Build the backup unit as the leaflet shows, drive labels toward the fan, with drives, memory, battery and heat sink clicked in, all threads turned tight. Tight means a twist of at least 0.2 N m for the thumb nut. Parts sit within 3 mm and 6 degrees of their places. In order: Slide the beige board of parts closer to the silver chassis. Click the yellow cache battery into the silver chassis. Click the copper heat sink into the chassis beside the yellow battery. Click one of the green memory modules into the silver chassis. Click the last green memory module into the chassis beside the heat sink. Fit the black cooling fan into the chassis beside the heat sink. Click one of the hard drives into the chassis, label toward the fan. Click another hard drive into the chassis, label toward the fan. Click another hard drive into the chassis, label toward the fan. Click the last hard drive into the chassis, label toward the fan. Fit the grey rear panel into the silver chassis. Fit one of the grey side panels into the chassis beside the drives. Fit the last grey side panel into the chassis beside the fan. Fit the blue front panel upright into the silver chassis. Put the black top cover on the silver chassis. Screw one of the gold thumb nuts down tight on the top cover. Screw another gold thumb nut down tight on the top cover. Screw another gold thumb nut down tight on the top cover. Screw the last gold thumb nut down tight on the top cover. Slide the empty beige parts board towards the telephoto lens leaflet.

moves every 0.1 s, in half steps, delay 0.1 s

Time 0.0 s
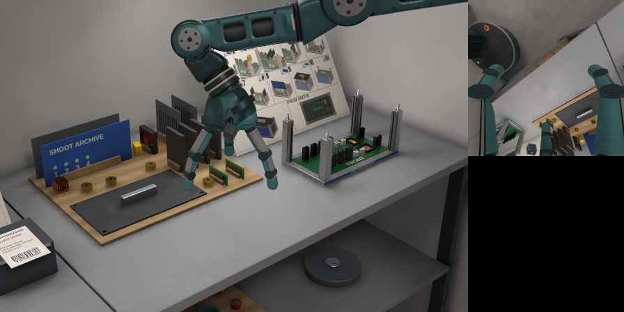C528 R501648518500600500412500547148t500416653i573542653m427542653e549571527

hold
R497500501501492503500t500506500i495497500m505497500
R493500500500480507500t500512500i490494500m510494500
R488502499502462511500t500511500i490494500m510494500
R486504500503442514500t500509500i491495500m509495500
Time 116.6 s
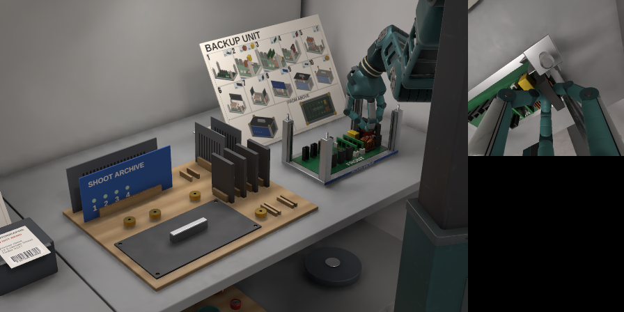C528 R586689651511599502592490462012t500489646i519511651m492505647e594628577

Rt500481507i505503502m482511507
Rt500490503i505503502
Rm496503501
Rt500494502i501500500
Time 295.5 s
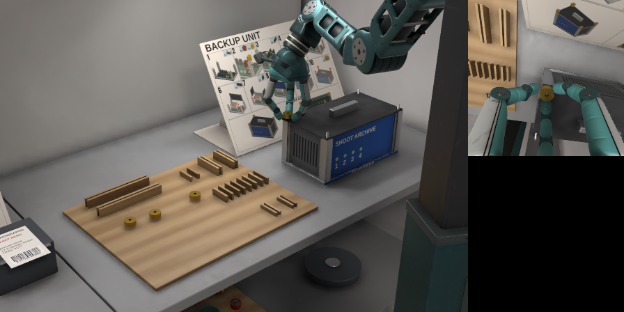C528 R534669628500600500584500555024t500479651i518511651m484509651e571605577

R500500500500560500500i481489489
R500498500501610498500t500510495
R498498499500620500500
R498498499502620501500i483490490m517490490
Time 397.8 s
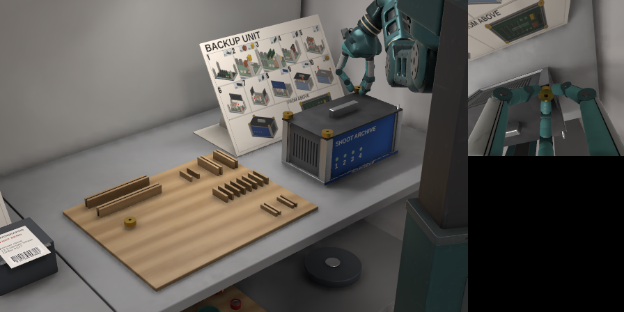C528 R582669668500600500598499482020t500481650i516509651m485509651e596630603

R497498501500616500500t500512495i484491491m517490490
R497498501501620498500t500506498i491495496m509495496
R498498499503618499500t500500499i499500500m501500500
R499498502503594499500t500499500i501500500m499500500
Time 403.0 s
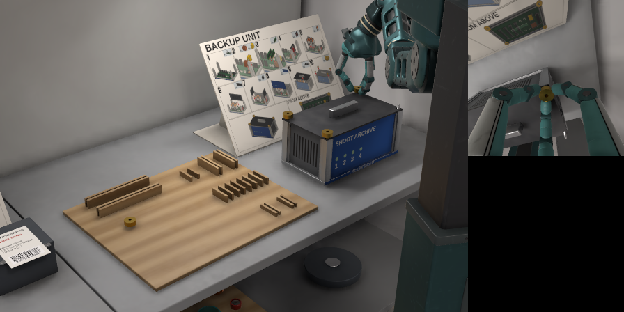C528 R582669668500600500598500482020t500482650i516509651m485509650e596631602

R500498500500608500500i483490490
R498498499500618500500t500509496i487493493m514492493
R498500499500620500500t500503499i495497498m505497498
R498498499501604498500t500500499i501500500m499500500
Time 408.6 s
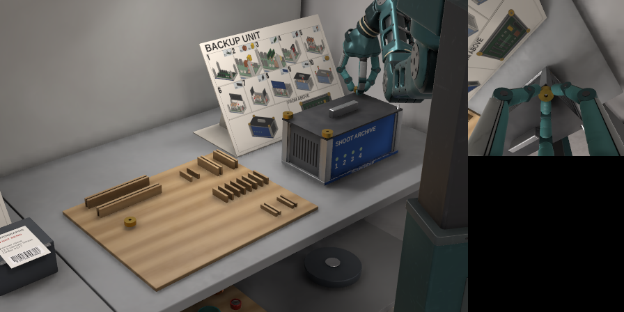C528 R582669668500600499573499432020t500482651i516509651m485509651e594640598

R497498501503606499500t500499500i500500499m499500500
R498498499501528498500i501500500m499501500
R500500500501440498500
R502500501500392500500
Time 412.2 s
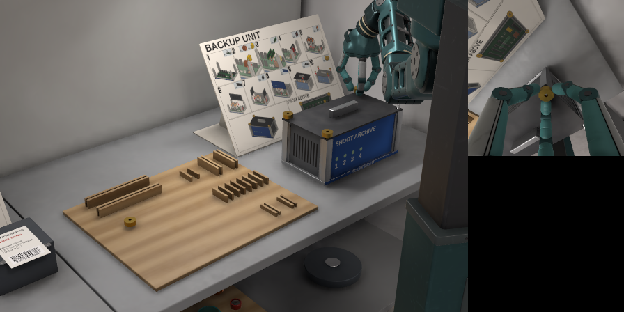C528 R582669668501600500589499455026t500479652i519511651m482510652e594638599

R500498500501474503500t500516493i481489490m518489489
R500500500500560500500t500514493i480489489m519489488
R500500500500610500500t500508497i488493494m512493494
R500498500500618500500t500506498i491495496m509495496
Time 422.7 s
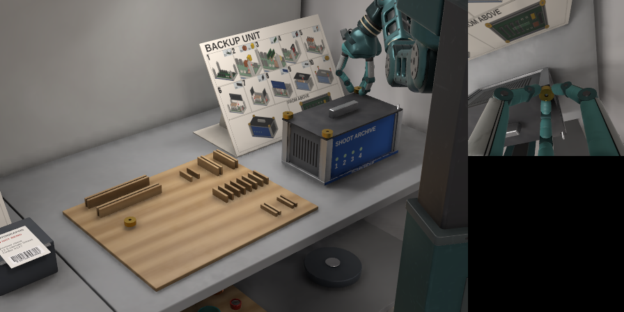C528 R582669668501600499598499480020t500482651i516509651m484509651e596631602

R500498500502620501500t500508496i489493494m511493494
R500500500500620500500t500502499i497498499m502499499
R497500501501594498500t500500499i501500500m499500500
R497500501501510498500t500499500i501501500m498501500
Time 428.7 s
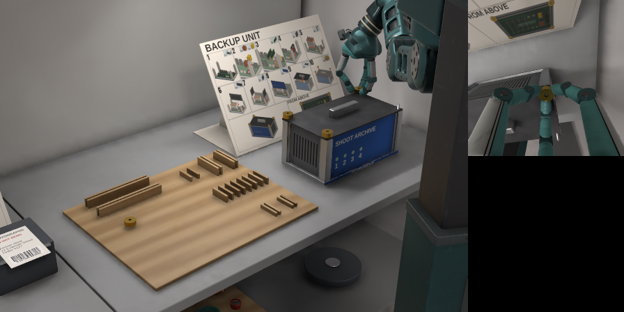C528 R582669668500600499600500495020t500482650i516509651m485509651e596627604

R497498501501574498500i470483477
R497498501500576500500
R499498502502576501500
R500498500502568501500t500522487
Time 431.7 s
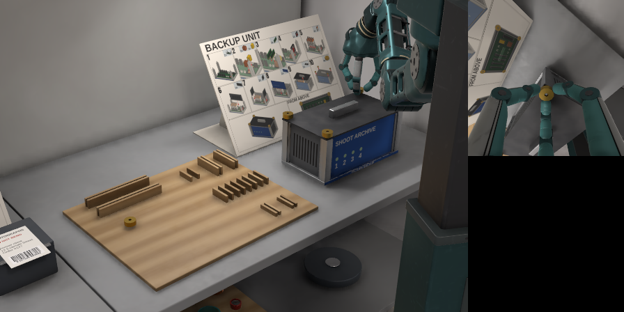C528 R582669669499600500568500427025t500480650i519511650m483510651e593642597

hold
R500500500498456499500
R500500500498414499500t500496503i502501502m497502502
R502498501500390500500t500498501i499499500m501499500
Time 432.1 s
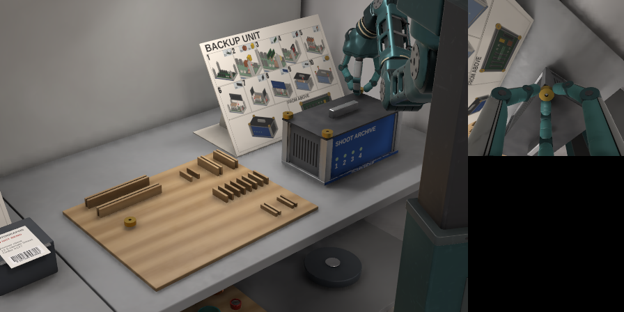C528 R582669668500600500575500434025t500480650i519511650m483510650e594640598

R502500501502396501500t500504498i493496497m507496497
R500498500501432503500t500498501i501500501m498501501
Rm496502502
R499498502500496500500m495503502
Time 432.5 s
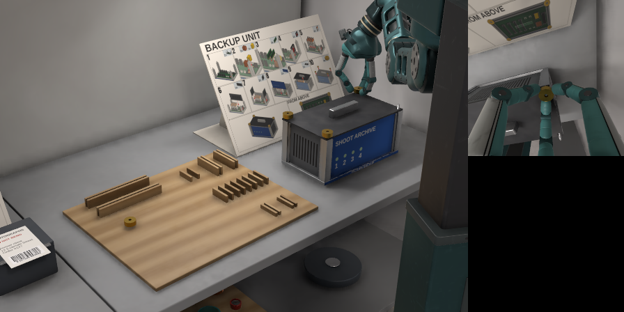C528 R582669668500600500600500496026t500479651i519511651m482510651e596627604

Rt500501501i500500501m500500501
Rt500505500i496498500m504498500
Rt500506500
Rt500506500i495497500m505497500
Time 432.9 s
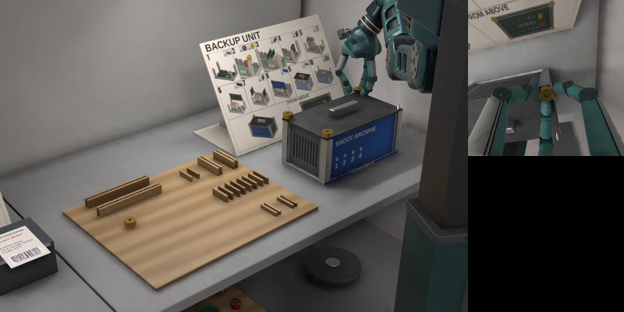C528 R582669669500600500600500496028t500478653i520511653m481511653e596626604

Rt500501499i499499499m501499499
Rt500507496i491495495m509495495
Rt500513493i483490490m517490490
Rt500518491i479488487m522487487
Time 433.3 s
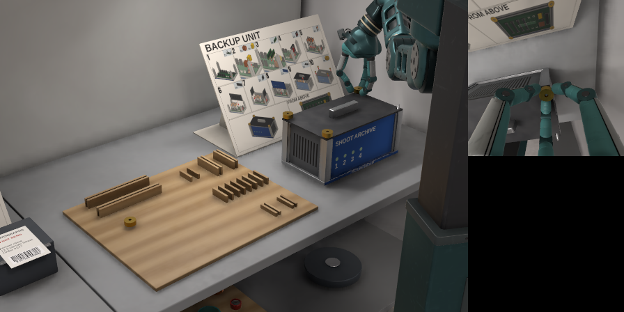C528 R582669669500600500600500496020t500483652i516509652m484509652e596627604

Rt500517492
Rt500516492
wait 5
R502498501
hold
hold
R502498501500528500500t500519490i476487485m525486484
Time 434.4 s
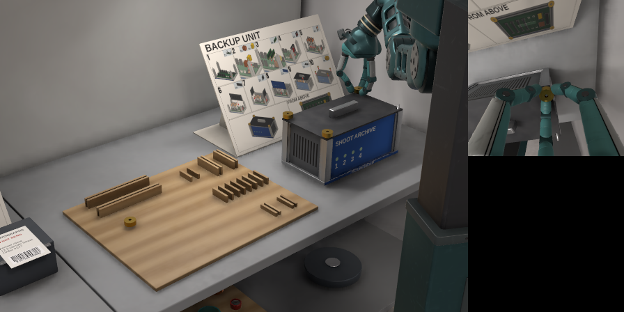C528 R582669669500600500600500496020t500483652i516509651m484509652e596626604

R502498501500558500500t500526484i468482476m533481475
R500498500502572501500t500527483i467482475m534481473
R500498500501574498500
R500498500501576498500i468482476
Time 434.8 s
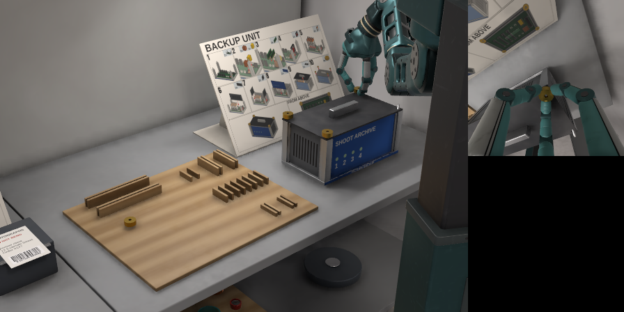C528 R582669669500600500591500460019t500483652i515509651m484509652e596634601

R500498500500572500500
R500498500502548501500
R501498498
Rt500524485i467482474
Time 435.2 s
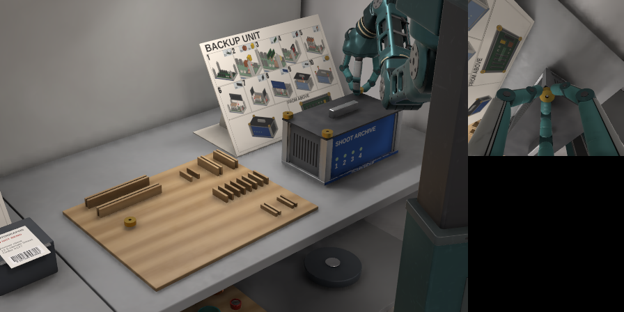C528 R582669669500600500568501427018t500486650i515509651m483510652e593641597

hold
R501498498500500500500
Rt500523486i467483474m535480473
Ri467483475
Ri467483475m536480473
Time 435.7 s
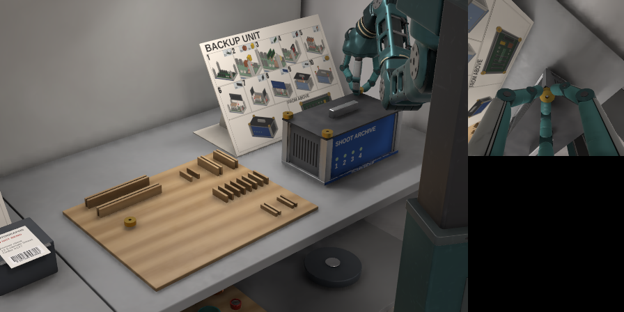C528 R582669669500600500569501427018t500486650i515509651m483510652e593641597

R501500498i467483475m536480473
Ri467483475m536480473
Ri467484475m536480473
Ri467484475m536481473
Rt500521487i468484476m535481474
Rt500511495i483492491m519490490
Rt500499500i499500500m501500500
Ri501500500m499500500
Rt500499500i501501500m499500500
R500500500t500499499i501501499m499501499
Rt500498499i502501499m498501499
Rt500497500i503502500m497502500
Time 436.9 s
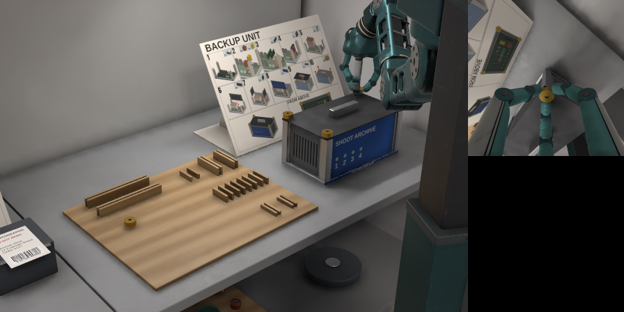C528 R582669669500600500568500427025t500482651i518510651m480512652e593641597

Rt500498500
Rt500497501m499500501
Rt500497501
R499490497t500494501i503502500m499501500
R501476496498502499500t500495501i503502501
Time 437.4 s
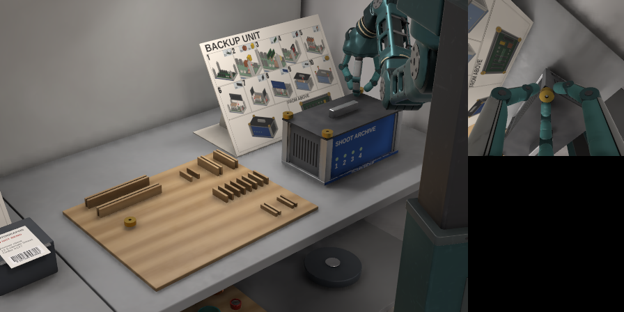C528 R582669669500600500568501427031t500478651i520512652m478513653e593641597

R494466491498500499500t500496501
R483464483500496500500
R463470469500492500500
R442478453500488500500
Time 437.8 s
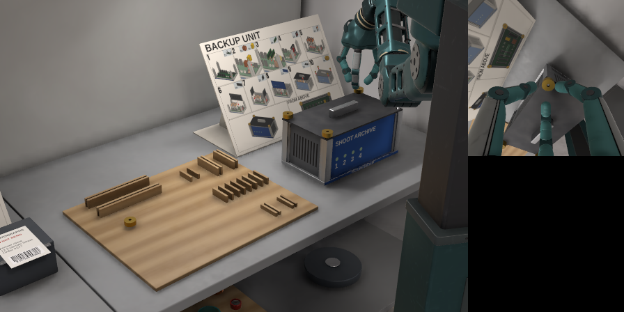C528 R578661666500600500570500428037t500473652i523513653m477513652e591640598

R425486439500484500500
R417492431500482500500
R413496428498480499500
R413498428497480501500
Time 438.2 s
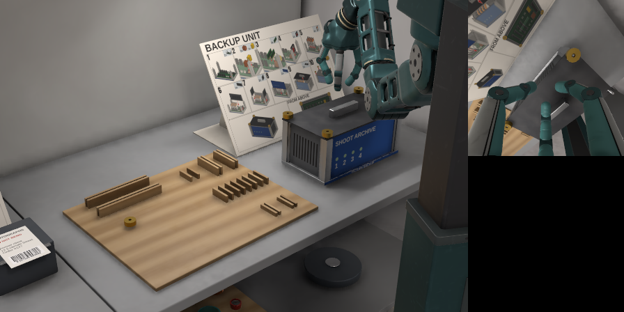C528 R565659654500600501577501436037t500473652i523513653m477513652e585645595

R411500429497482501500
R410502430499482502500
R408504432501482503500
R407504434502482504500
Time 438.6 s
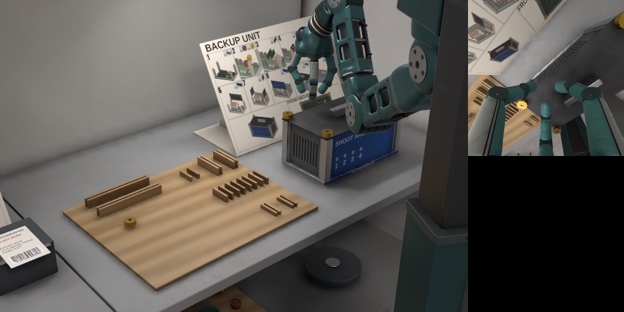C528 R544660638499600501586501448037t500473652i523513653m477513652e572652587

R409506435502482504500
R410508433501482503500
R412510430499482502500
R413510428500480500500
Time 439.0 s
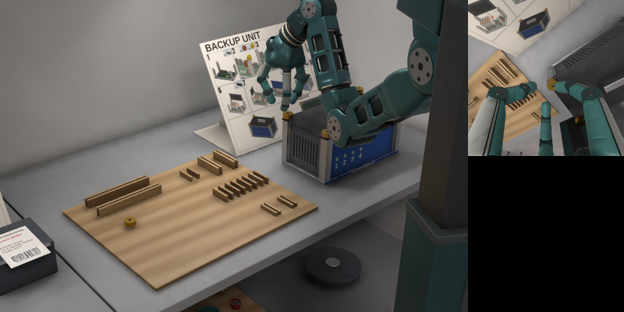C528 R528661626498600502591503458037t500473652i523513653m477513652e565655582

R416514425498480499500
R418516422497480498500
R420518423497480498500
R418516424498480496500
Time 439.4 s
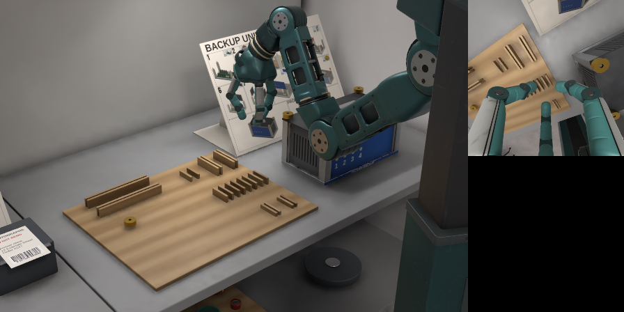C528 R509664608499600501596501473037t500473652i523513653m477513652e553658571

R416516425498480499500
R415518427500482500500
R415520429500482500500
R415520429500482500500
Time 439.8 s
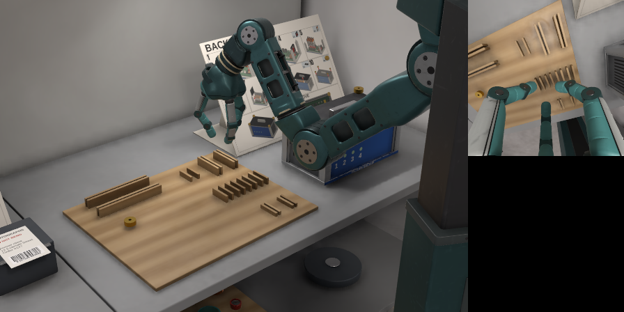C528 R494667595500600500599500485037t500473652i523513653m477513652e546658564

R415520429499482502500
R413522428499482502500
R415524429499482502500
R415526429501480503500
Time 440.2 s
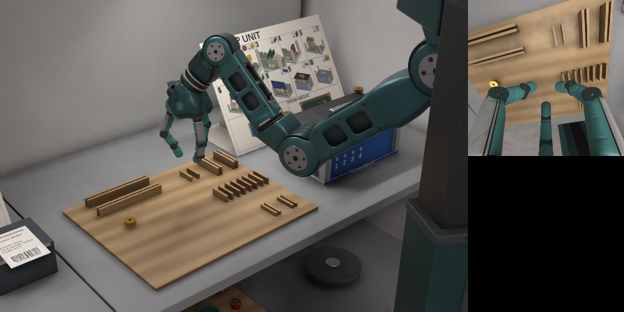C528 R476672580501600500600499497037t500473652i523513653m477513652e538657556

R417530431501480503500
R418534432501482503500
R421538436499482502500
R424542438500484500500
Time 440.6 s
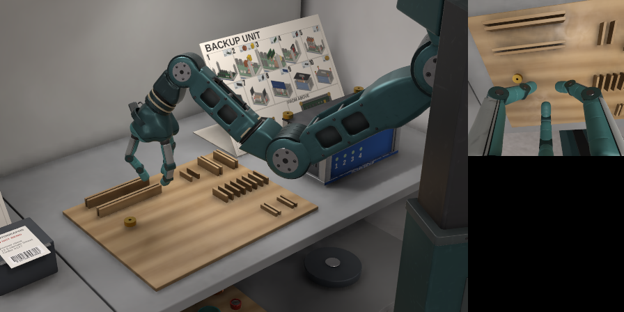C528 R459678566500600500599500511037t500473652i523513653m477513652e531654548

R436546449502486501500
R453548463501490503500
R473542479
R488534492499498502500
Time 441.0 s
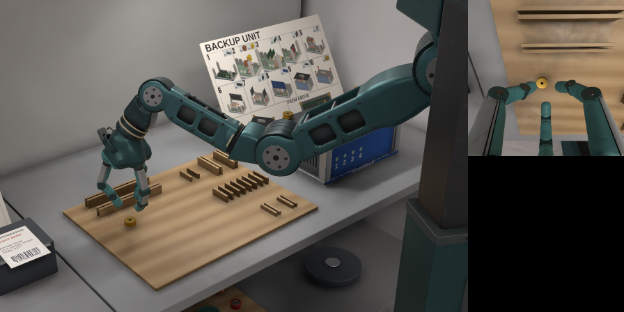C528 R447689556501600500598499520037t500473652i523513653m477513652e525649542

R497522498
hold
hold
hold
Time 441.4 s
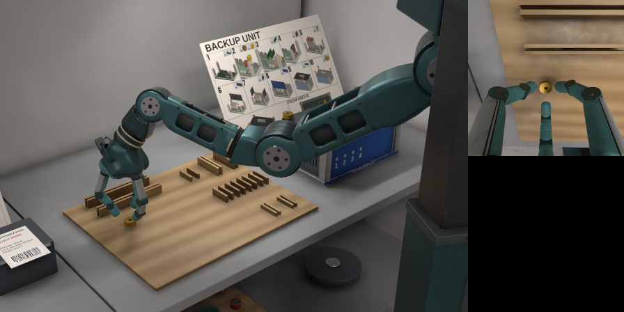C528 R447692555500600500598500520037t500473652i523513653m477513652e525649542

R501514498
R502528497t500503500i497499500m502499500
R502534497502500501500t500503499i496498499m503498499
R501528498t500506498i492495497m508495497
R503518499t500501500i498499500m501499500
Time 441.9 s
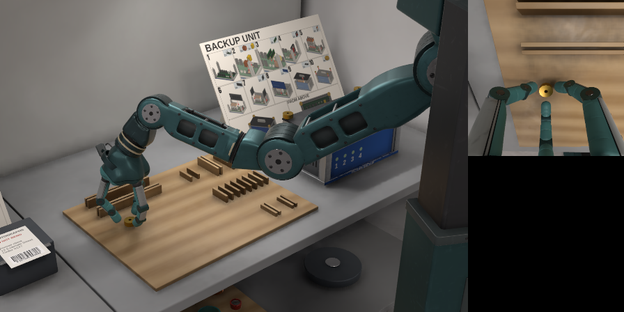C528 R447696555500600500598500520034t500475652i521512653m478513652e527651541

Rt500504499i495497498m504497498
Rt500498501i503502501m498501501
Rt500500501i500500501m500500501
Rt500498501i502501501m501499502
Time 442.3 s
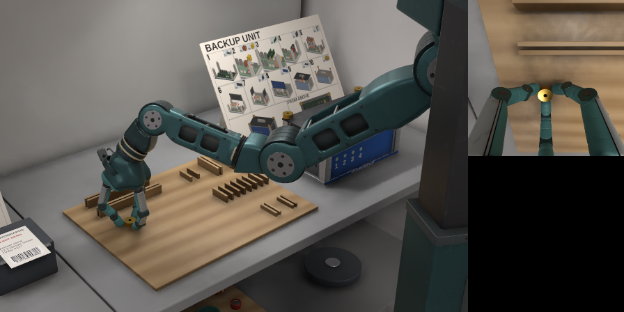C528 R447698555500600501598500520026t500478652i518510651m482511651e527652541

Ri501501501
Rm504498500
Rm505497500
Rm505497500
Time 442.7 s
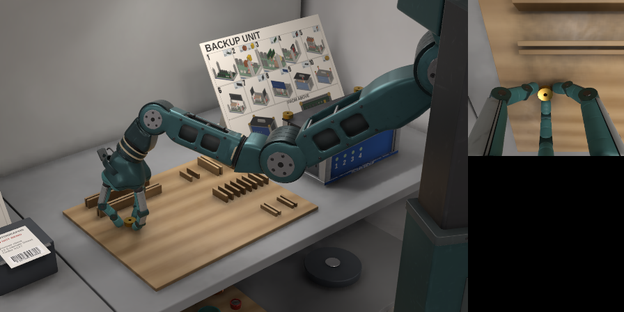C528 R447698555500600500598500520028t500476652i519511652m482510653e527652541

Rm505497500
R499502502m505497500
Rm505497499
Rm505497500
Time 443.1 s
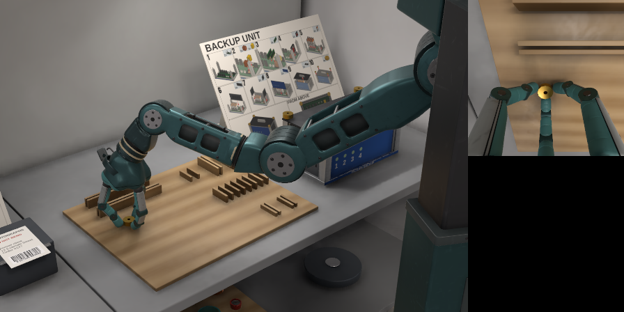C528 R447698555500600500598500520025t500476652i520511653m487508653e527652541

Rm503498499
Rt500504499i494497498m505497497
Rt500509497i489494495m510494494
Rt500512496i486492493m513493492
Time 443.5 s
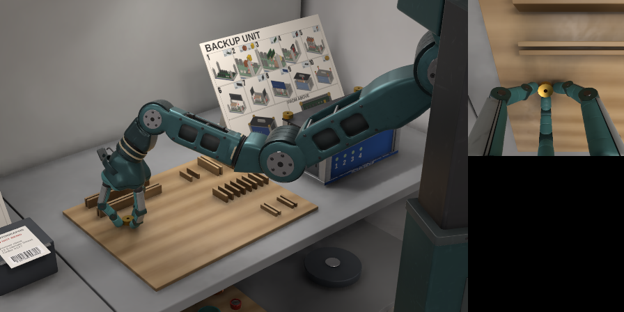C528 R447698555500600500598500520022t500476652i519511653m490506653e527652541

Rt500511495
hold
Rm511494493
hold
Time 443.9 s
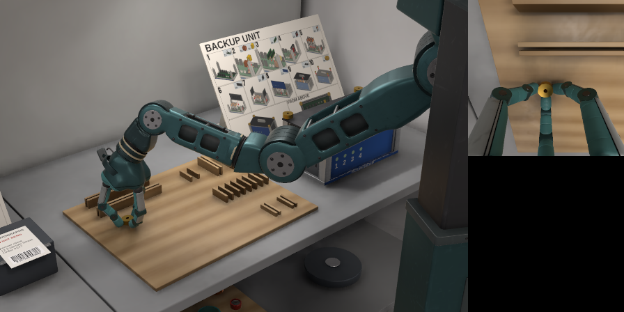C528 R447698555500600500598500520018t500478652i518510652m492505651e527652541

hold
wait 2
R498500499
hold
hold
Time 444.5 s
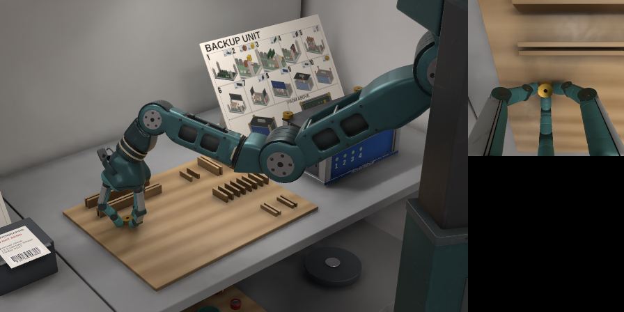C528 R447698555500600501598500520018t500478652i518510652m492505651e527652541

hold
R500498500
R500492500m510494494e499490502
R500480500e499478502
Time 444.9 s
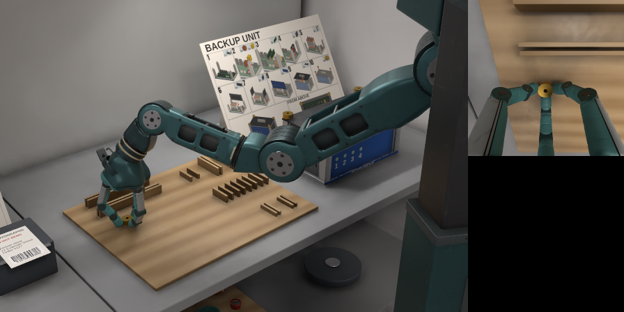C528 R447698555500600500598500520018t500478652i518510652m492505651e527651541

R500468500e499466502
R500460500e499460502
R500450500e499456502
R500444500e499454502
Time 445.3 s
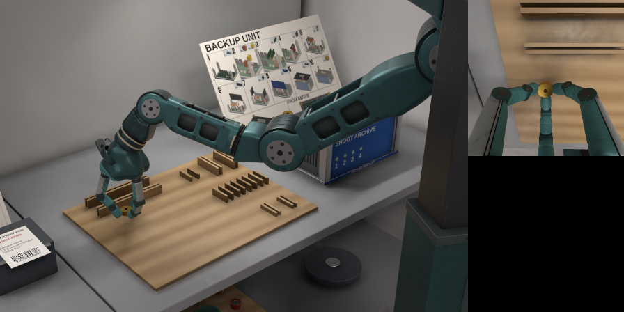C528 R447691555500600500598500520018t500478652i518510652m492505651e527646541

R500446500e499454502
R500452500e499454502
R502456501i488492494m509494495e500456500
R500456500e500456500
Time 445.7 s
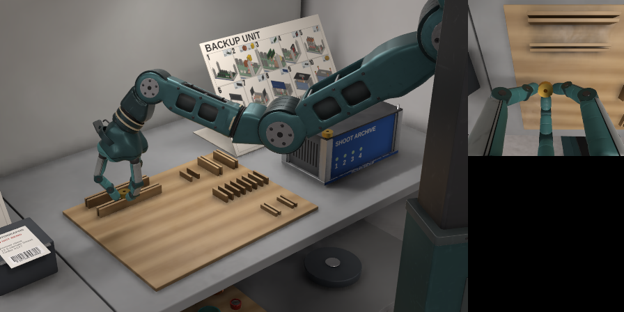C528 R447680555500600500598500520018t500478652i518510652m492505651e527636541

R500458500e500456500
R500456500e500456500
R500458500e502456501
R500456500e500456500
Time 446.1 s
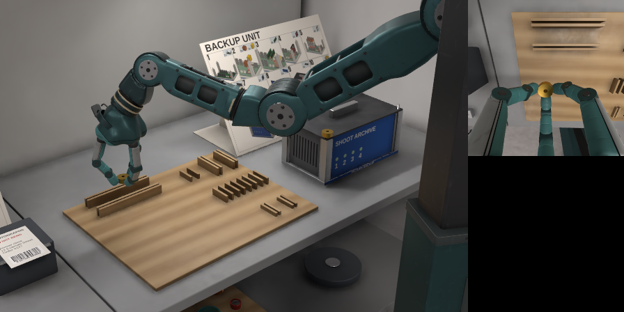C528 R447671555500600501598500520019t500478652i518510652m492505652e527627541

R501458498e500456500
R501456498e502456501
R502456501e502454501
R502452501e499452502
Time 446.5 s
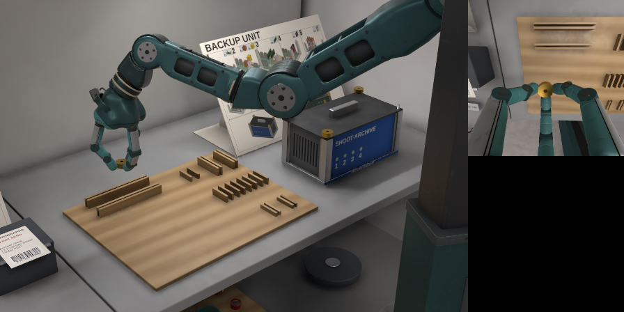C528 R447663555500600500598500520019t500478652i518510652m492505652e527618541

R500450500e499452502
R500452500e499454502
R500454500e499456502
R500456500e500456500
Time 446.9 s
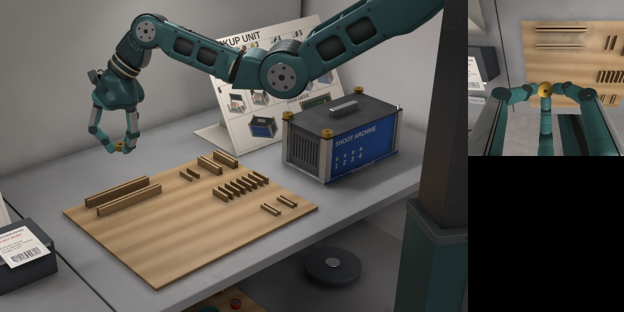C528 R447652555500600500598500520019t500478652i518510652m492505652e527606541

R500458500t500511495i488492493m509493494e500456500
R500460500i488492493m509493494e500456500
R500466500i488492494m509493494e502458501
R501476498i488492494m509493494e502468501
